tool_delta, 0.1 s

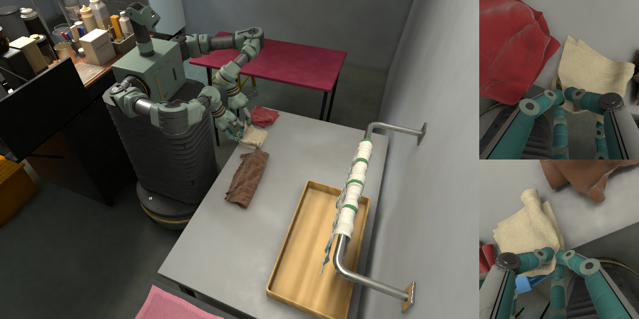R -51 956 1026, 44 89 -7, -89 43 -15, 4, tips 0 -16 145, 2 -1 147, -12 4 146. L -7 952 1124, 35 89 -29, 48 -44 -76, 4, tips 0 17 146, 3 2 147, -9 -3 147. Base. Camera 1769, -3 73 68, 100 4 0

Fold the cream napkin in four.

R500500500500500500496t500503500i506505499m502502499 L500500500500500500496t500496501i506493499m499497499 B500500500
